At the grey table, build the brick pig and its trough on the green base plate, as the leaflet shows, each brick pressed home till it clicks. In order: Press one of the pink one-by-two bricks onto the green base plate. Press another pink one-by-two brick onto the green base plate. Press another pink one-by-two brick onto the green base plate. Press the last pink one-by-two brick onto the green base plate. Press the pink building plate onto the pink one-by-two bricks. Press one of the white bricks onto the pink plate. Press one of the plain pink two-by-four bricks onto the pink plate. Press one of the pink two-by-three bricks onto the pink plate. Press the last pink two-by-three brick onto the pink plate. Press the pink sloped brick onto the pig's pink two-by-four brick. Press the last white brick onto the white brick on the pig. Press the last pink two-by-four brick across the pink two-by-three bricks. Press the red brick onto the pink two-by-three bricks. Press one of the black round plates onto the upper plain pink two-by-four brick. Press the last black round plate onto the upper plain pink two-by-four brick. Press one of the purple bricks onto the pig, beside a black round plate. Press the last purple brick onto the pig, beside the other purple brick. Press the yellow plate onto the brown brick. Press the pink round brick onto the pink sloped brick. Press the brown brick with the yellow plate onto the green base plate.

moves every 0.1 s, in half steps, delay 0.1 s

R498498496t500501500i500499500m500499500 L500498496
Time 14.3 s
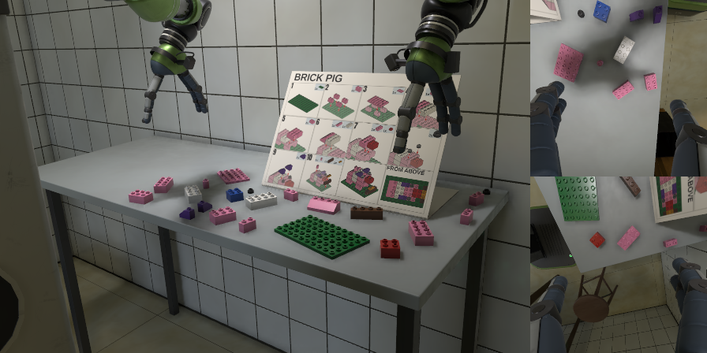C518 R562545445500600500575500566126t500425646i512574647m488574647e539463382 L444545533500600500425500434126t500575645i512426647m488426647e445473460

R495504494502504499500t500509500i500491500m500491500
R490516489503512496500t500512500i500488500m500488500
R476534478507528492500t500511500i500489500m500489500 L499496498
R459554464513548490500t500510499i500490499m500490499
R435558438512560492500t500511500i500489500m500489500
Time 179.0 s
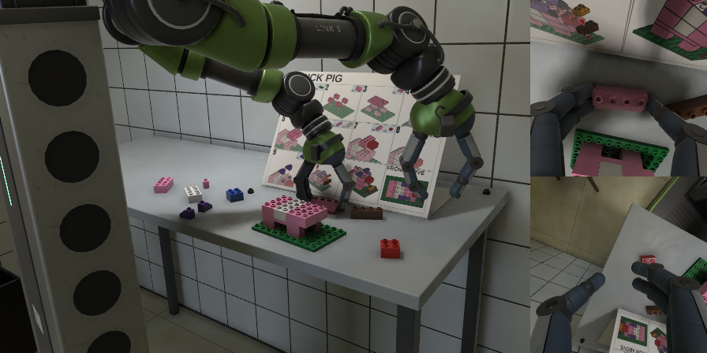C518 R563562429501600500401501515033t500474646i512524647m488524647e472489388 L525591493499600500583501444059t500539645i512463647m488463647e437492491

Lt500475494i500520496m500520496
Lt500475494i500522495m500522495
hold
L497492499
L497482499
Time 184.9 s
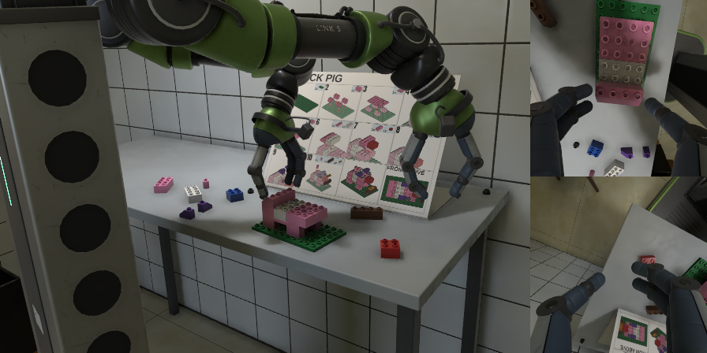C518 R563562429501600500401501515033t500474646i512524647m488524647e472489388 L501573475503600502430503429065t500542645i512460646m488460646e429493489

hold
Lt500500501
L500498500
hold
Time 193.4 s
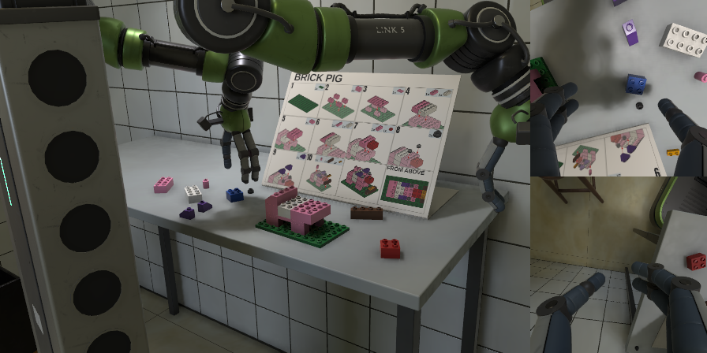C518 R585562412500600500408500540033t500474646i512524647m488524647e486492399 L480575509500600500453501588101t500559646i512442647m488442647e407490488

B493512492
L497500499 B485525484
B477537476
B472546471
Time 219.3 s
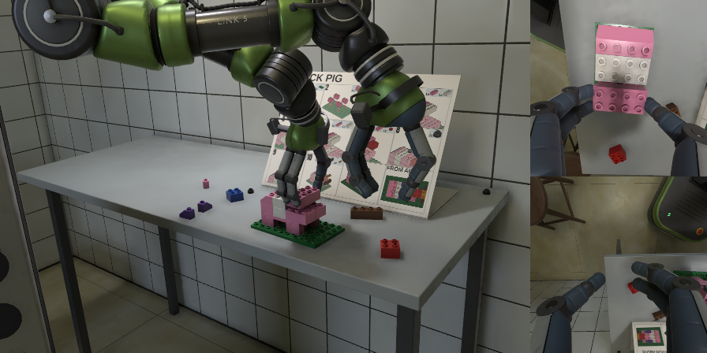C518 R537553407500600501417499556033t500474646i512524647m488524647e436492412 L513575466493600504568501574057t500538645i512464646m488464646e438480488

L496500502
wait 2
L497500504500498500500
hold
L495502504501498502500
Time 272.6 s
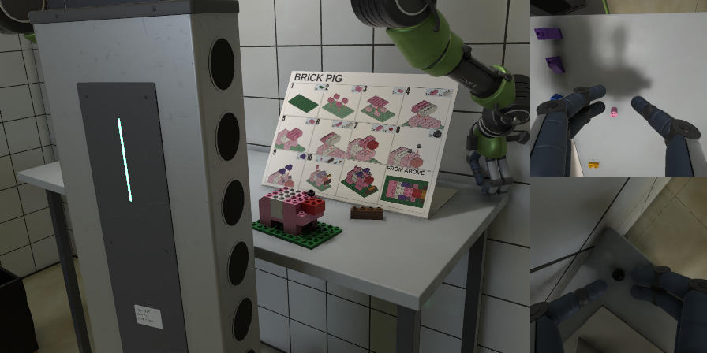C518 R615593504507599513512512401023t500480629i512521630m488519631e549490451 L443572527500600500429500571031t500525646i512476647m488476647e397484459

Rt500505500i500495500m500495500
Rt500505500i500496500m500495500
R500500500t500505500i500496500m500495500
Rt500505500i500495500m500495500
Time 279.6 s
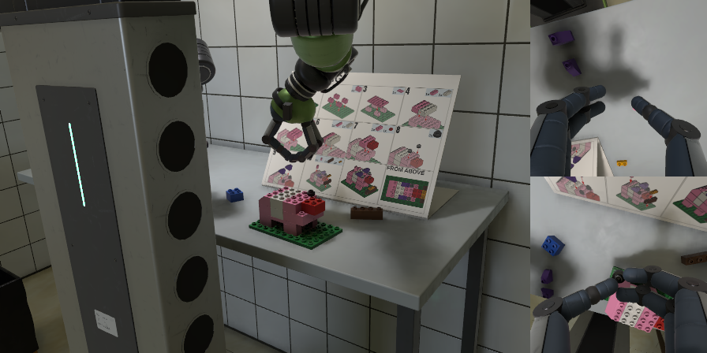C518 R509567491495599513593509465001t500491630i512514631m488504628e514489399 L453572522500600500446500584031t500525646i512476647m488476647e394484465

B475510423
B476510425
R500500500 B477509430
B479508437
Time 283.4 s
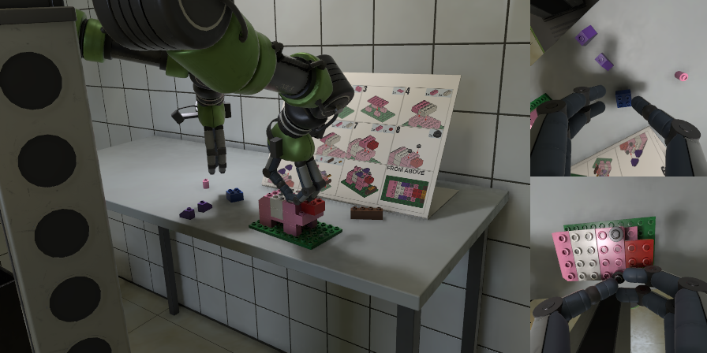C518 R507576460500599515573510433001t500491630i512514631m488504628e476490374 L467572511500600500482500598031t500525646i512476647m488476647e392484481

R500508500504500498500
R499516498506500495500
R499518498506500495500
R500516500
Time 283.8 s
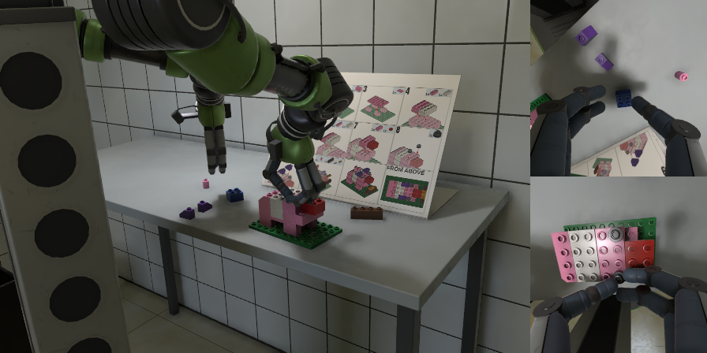C518 R507577460501598517573511433001t500491630i512514631m488504628e476489373 L467572511500600500482500598031t500525646i512476647m488476647e392484481

R500516500502500499500t500505499
hold
Rt500507496i500492498
hold
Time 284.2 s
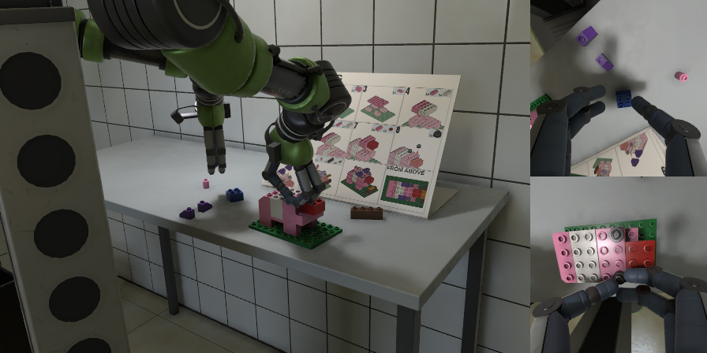C518 R507577460502598519573511433001t500491629i512514630m488504628e475489373 L467572510500600500482500598031t500525646i512476647m488476647e392484481

R501508497
R501504497
R501502497
hold
hold
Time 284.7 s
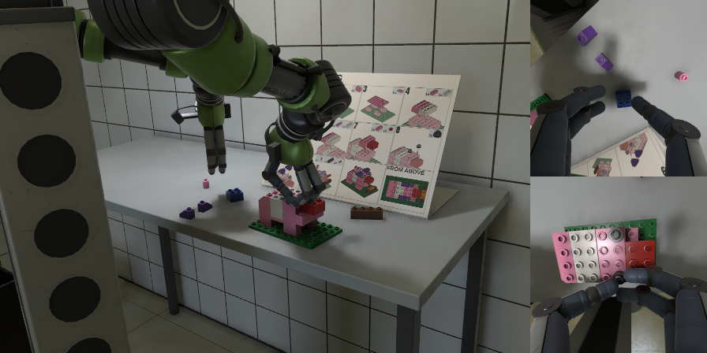C518 R507577460502598519573511433001t500491629i512514630m488504628e475489373 L467572511500600500482500598031t500525646i512476647m488476647e392484481

hold
Lt500503501i500498501m500497501
Lt500515503i500486503m500486503
Lt500529504i500470504m500473503
Lt500542500i500457500m500459500
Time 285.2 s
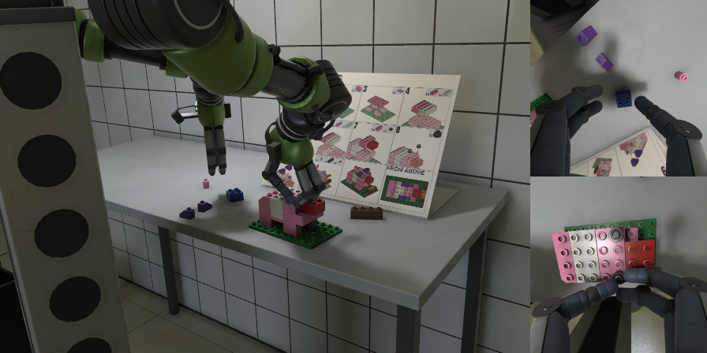C518 R507577460502598519573511433001t500491629i512514630m488504628e475489373 L467572511500600500482500598047t500533648i512469649m488468649e392484481

Lt500534497m500462496
Lt500523496i500477496m500475496
Lt500510497i500490497
hold
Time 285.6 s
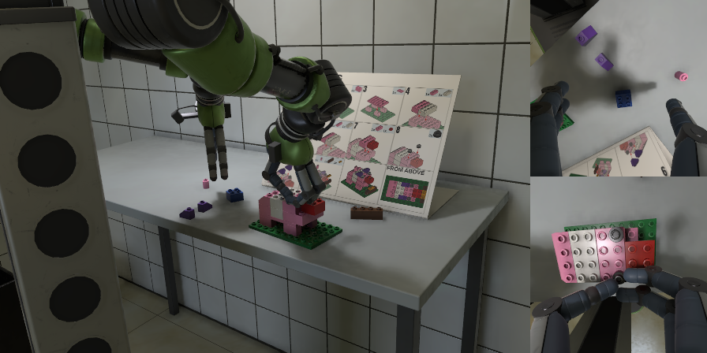C518 R507577460502598519573511433001t500491629i512514630m488504628e475489373 L467572511500600500482500598126t500573647i512429648m488428647e392484481

hold
R499502498t500504498i500496499 L497504495499492503500t500492500i500507500m500509500
R499500498t500501500i500499500 L493510490499480507500t500488500i500511500m500512500
R499498498t500498500i500501500m500502500 L487520482497460512500t500489500i500511500m500511500
R499494498t500497500i500503500m500503500 L483528477494442520500t500490499i500510499m500510499
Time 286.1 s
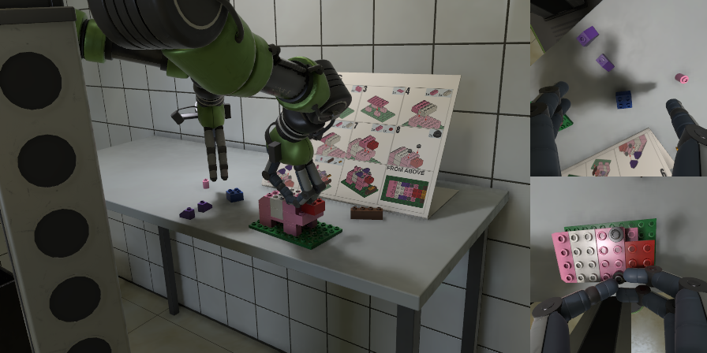C518 R507577460502598519573511433001t500491629i512514631m488504628e475489373 L467572510499600500478500598117t500568646i512433648m488434647e393484481

R500486500t500495500i500505500m500505500 L478534473490426525500t500490499i500510499m500511499
R502478499t500495500i500503500m500508501 L477536471487416528500t500489500i500510500m500511500
R506470493500502500500t500496500i500499500m500508502 L476538472483414526500t500488500i500511500m500512500
R513466481498506501500 L476536473482420524500t500488496i500512497m500513495
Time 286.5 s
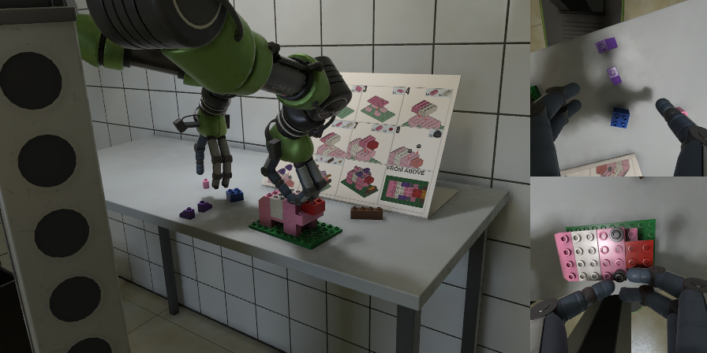C518 R507575460502598519573511433009t500486629i512518631m488508628e475489372 L464577506489599493445500584091t500555645i512446647m488447646e402488482

R530474460492518502500 L478530477484436518500t500489493i500511494m500512492
R548488438486532502500m500502501 L483522482488454512500t500488486i500513487m500509491
R565506417480546505500 L488514488493474508500t500495493i500505493m500505493
R573518406478554506500 Lt500495493i500504493m500504493
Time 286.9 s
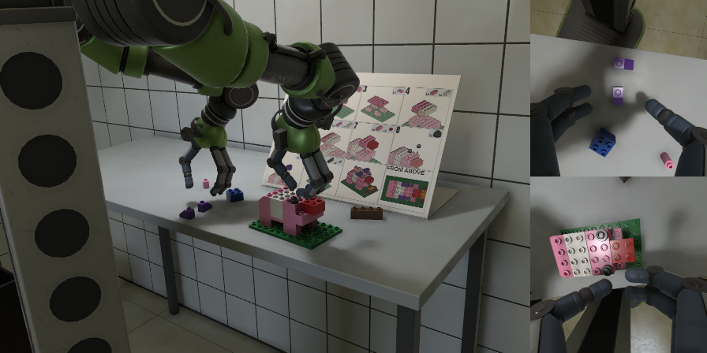C518 R511571455503599515568510427013t500484629i512515630m488514630e471488371 L460582502483596478417498556060t500540639i512462641m488462639e411490481

R569524408479554508500 L498502496498496501500t500498500i500501500m500501499
R561526418482546509500 Lt500494498i500504499m500503499
R546522439487532506500 Lt500499500i500501500m500501500
R531516459491520504500 Lt500496498i500503498m500503498
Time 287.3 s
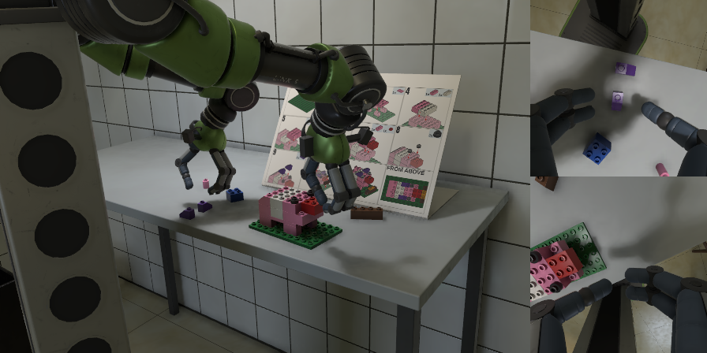C518 R523574441501600504544503410014t500484629i512515630m488515630e465488376 L460583501483596476415498552051t500534634i512466636m488466635e412490480

R518508476 Lt500495498i500504498m500505498
Lt500502500i500498500m500498500
Lt500504500i500498499m500498500
Lm500497500
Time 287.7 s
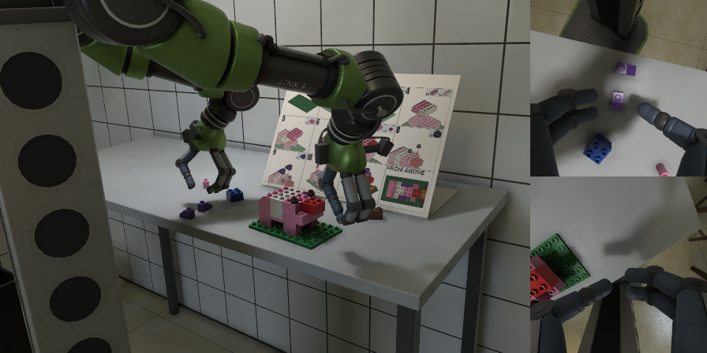C518 R527576436499600500536501407014t500484629i512515630m488515630e464488379 L460583501483596476415498552044t500530632i512469634m488469633e412490480

Lm500499499
hold
L498504501t500495497i500504497m500504497
L498510501
L498522501i500504498m500504498
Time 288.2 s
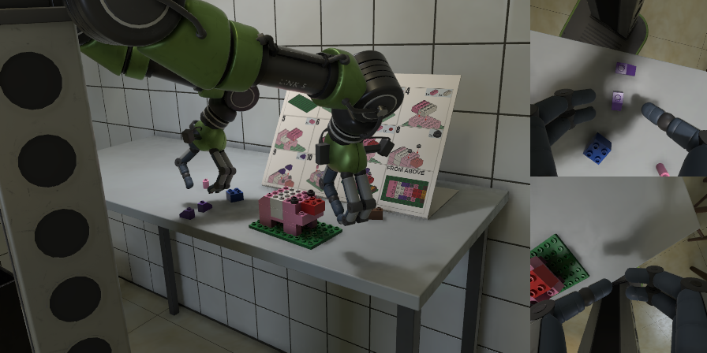C518 R527576435500600500536500407014t500484629i512515630m488515630e464488379 L460583501483596476415498552049t500534631i512467633m488467632e412490480

L500536500500502500500t500495500i500505500m500505500
L500542500t500495500i500505500m500505500
L500542500t500495500i500505500m500505500
L497536499t500495500i500505500m500505500
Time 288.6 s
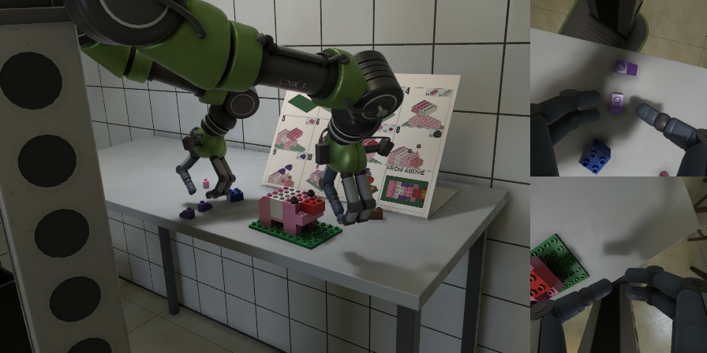C518 R527576435500600500536500407014t500484629i512515630m488515630e464488379 L459588501483596476415498553037t500527630i512473631m488473631e414491481

L497530499t500495500i500505500m500505500
L499520498t500495500i500505500m500505500
L500512500t500495500i500505500m500505500
Lt500495500i500505500m500505500
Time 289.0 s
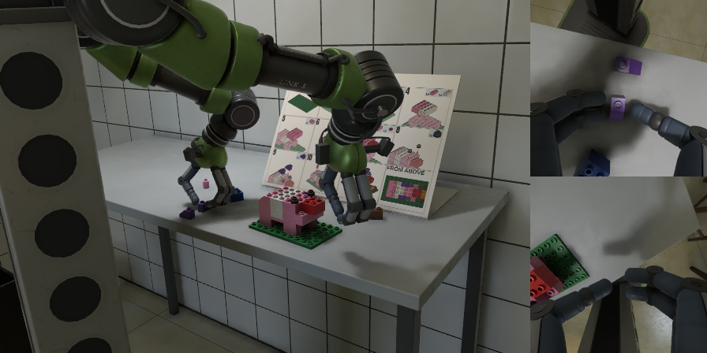C518 R527576435500600500536500407014t500484629i512515630m488515630e464488379 L459593501483596476415498553026t500522629i512479631m488479631e417491482

Lt500495500i500505500m500505500
Lt500495500i500505500m500505500
Lt500495500i500505500m500505500
Lt500499500i500505500m500505500
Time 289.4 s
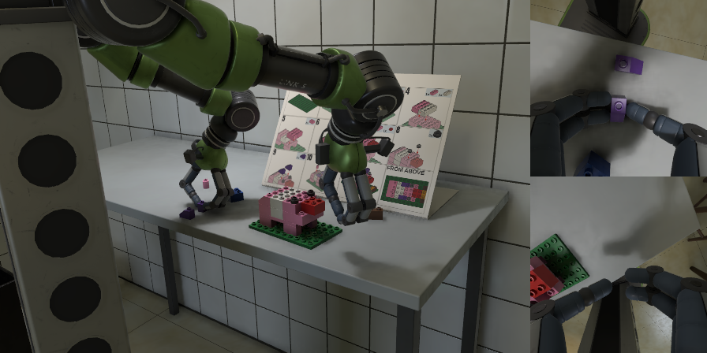C518 R527576435500600500536500407014t500484629i512515630m488515630e464488379 L459594501483596476415498553014t500516629i512484631m488484631e417492482

Lt500496497i500503498m500503498
Lt500491494i500506496m500506496
Lt500487492i500508495m500508495
Lt500489493
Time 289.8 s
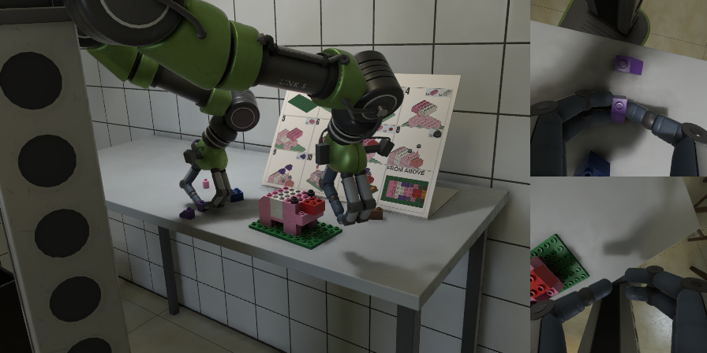C518 R527576435500600500536500407014t500484629i512515630m488515630e464488379 L459594501483596476415498553011t500514629i512486630m488486630e417492482

Lt500489494i500509496m500509496
hold
hold
L500488500
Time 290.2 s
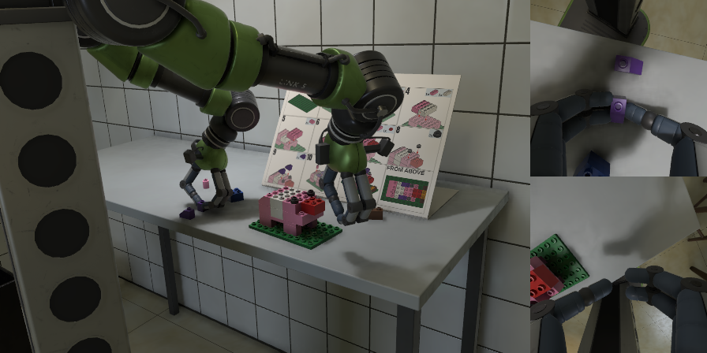C518 R527576435500600500536500407014t500484629i512515630m488515630e464488379 L459594501483596476415498553010t500513628i512486630m488486630e417492482

L499472498
L501450497501492497500
L506430495502480490500
L523408487502460477500
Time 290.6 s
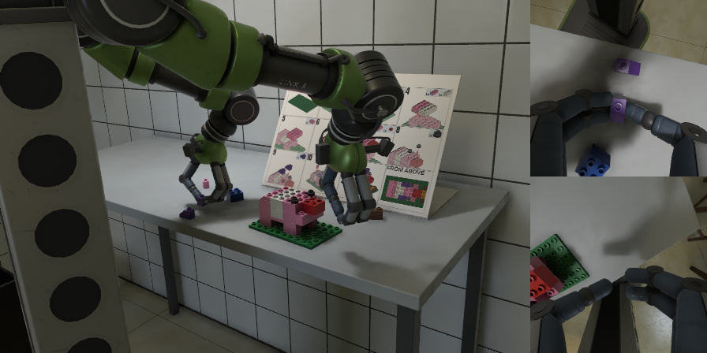C518 R527576435499600500536500407014t500484629i512515630m488515630e464488379 L460589501484596476414499551010t500513628i512486630m488486630e415491482

L541394474501440464500
L567402460495424461500
L591420449486414465500
L610448442477410475500
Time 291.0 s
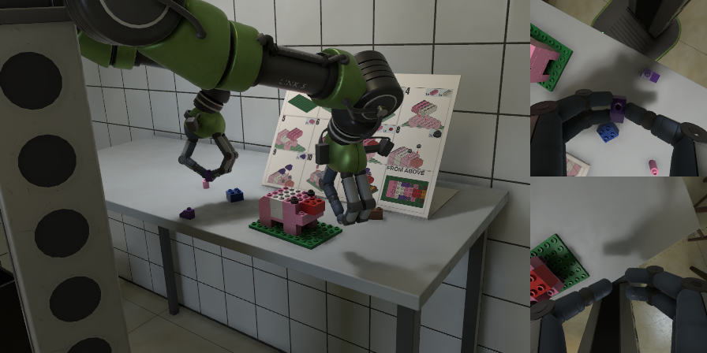C518 R527576435500600500536500407014t500484629i512515630m488515630e464488379 L467574497510596475403515521010t500513628i512486630m488486630e405489476

L621470439474408486500
L630486434474406501500
L634496433477406513500
L628502433485414525500
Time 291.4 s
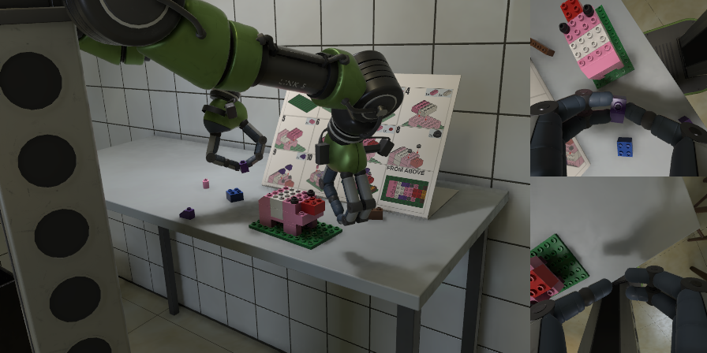C518 R527576435500600500536500407014t500484629i512515630m488515630e464488379 L487569487530592474407522470010t500513628i512486630m488486630e408489478

L616506437490424531500
L596508446494440525500t500490495i500510495m500510495
L574512456496456515500
L553516466498472505500
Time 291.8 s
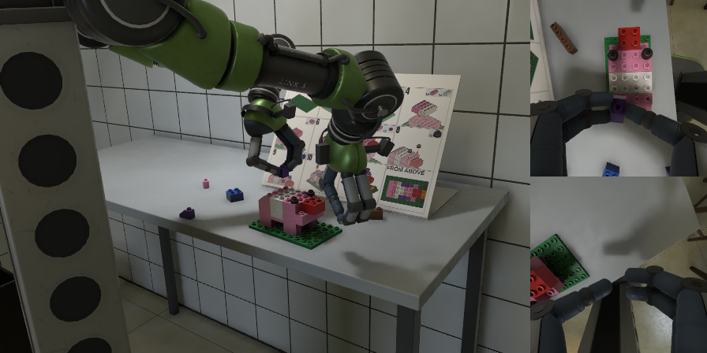C518 R527576435499600500536500407014t500484629i512515630m488515630e464488379 L505570479526595481425507434010t500513628i512486630m488486630e421492485

L538520473500482500500
L527520478
L520520482
L514514487
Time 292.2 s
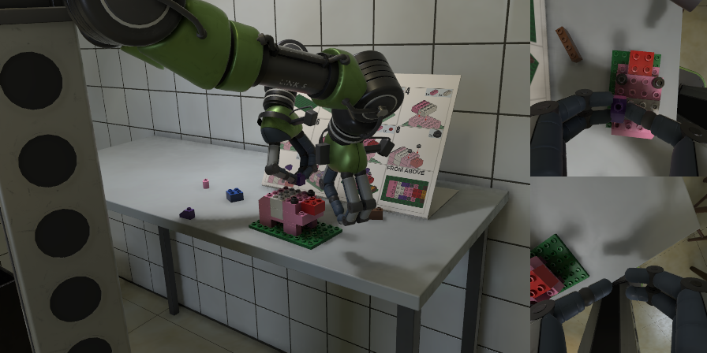C518 R527576435499600500536500407014t500484629i512515630m488515630e464488379 L512573474526595484432506427010t500513628i512486630m488486630e427492486

hold
hold
hold
hold
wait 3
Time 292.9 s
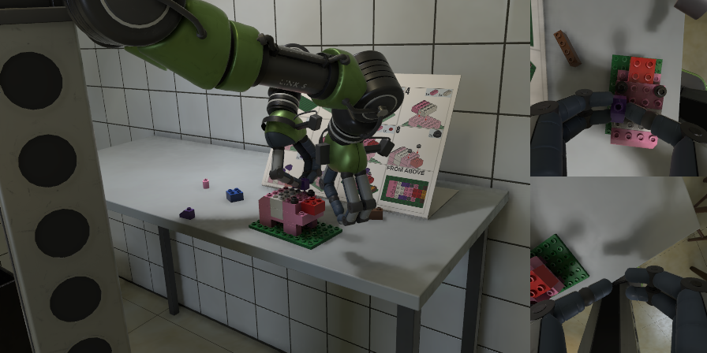C518 R527576435499600500536500407014t500484629i512515630m488515630e464488379 L513574473527595484432506427010t500513628i512486630m488486630e429493487

L498498501
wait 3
L498502496499500503500
L497504495
L499506494
hold
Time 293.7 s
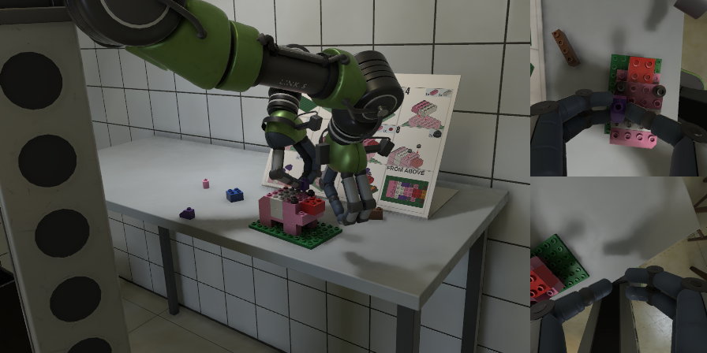C518 R527576435499600500536500407014t500484629i512515630m488515630e464488379 L513575473526595483432505427010t500513628i512486630m488486630e430493487

L499504498
L498506501t500491495i500510494m500510494
L498508501
L498508501
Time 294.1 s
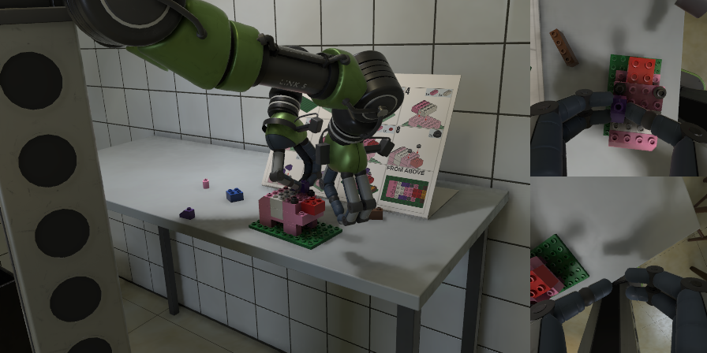C518 R527576435499600500536500407014t500484629i512515630m488515630e464488379 L513576473525595483432505427010t500513628i512486630m488486630e430493487

L499510498
L499512498
L499514498
L498514501
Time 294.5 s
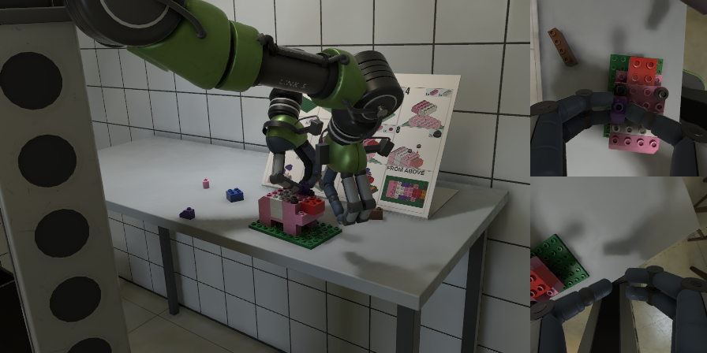C518 R527576435500600500536500407014t500484629i512515630m488515630e464488379 L513577473525595483432505427010t500513628i512487630m488487630e431493487

hold
L497512499
R500500500
L497510499
L497506499
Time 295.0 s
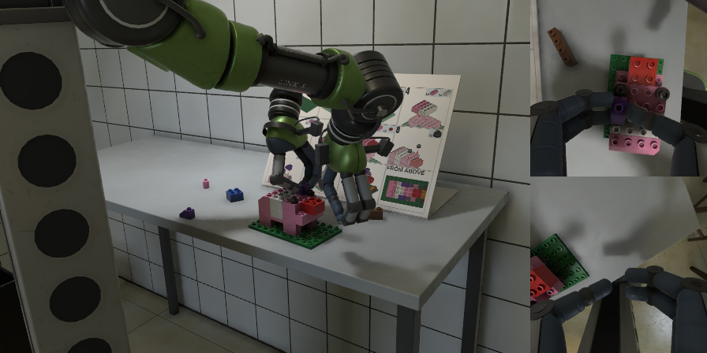C518 R527576435500600500536500407014t500484629i512515630m488515630e464488379 L513577473526595483432505427009t500513627i512487629m488487629e431492487

L497502499
hold
hold
L497502499
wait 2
R511500499500504500500 L497500499t500493498i500507497m500507497
R527500496500508500500 L497498499t500498499i500503499m500503499
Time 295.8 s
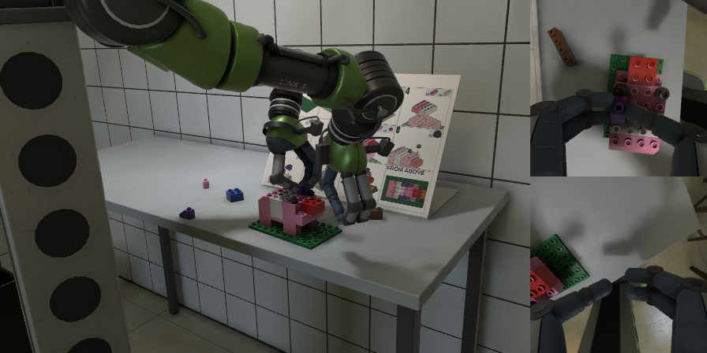C518 R527576435499600500536500407014t500484629i512515630m488515630e464488379 L513577473525595483432505427010t500514628i512487629m488487629e431493487

R557500493500518500500 L497496499t500501500i500499500m500499500
R584500491499528498500 L497494499t500502500i500498500m500498500
R603498489499534498500 L497484499t500503499i500497499m500497499
R609498487499536498500 L496474502500502500500t500504499i500496499m500496499
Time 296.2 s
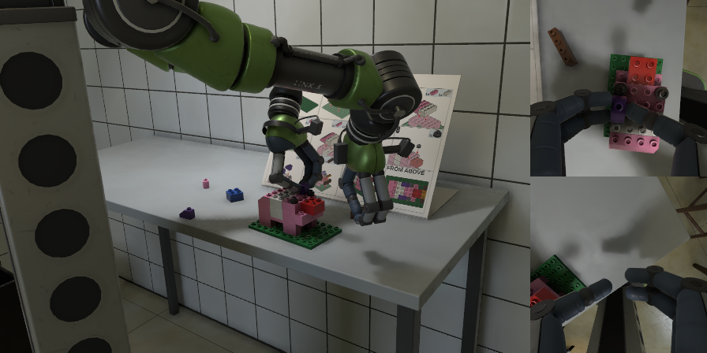C518 R536577435500600500527500404014t500484629i512515630m488515630e467489383 L513576473525595483432505427014t500516628i512485630m488485630e431493487

R590498489500530500500 L486466504500510500500t500512500i500488500m500488500
R565498492500520500500 L476464509502524499500t500517503i500483503m500483503
R535498495 L456474514503546492500t500514504i500486503
R516498497 L439486520506566484500
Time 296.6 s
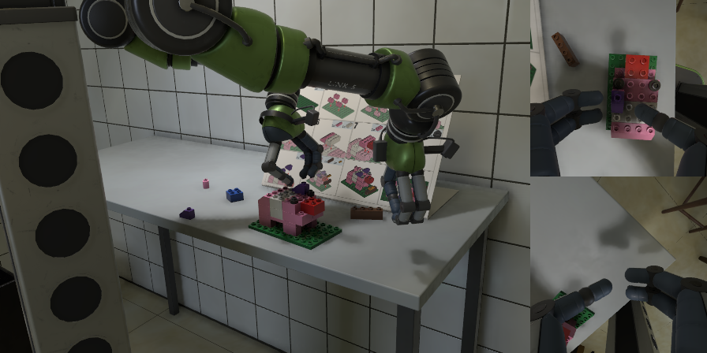C518 R550576433499600500511500401014t500484629i512515630m488515630e475491388 L511571473524595482427506432040t500529629i512472631m488472631e429493487

L429498522508580479500m500497501
L427504523513586481500
L431510522517590485500
L434512520523592492500
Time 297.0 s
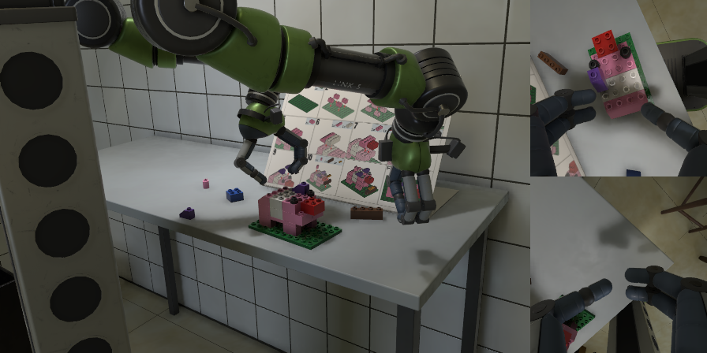C518 R552576433500600500511500401014t500484629i512515630m488515630e477492389 L500571477525594476407517469050t500534632i512467632m488467632e422492486

L439512520525592497500
L440512519529592500500
L442514518529592500500
L444514517528592502500
